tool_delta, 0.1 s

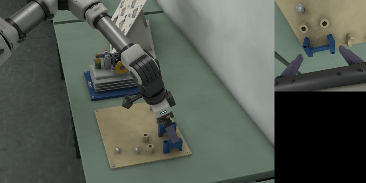R 88 775 987, 33 94 9, -25 0 97, 108. Base. Camera 1695, 0 55 84, 100 1 0

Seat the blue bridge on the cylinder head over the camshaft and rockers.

R502500510500500500500
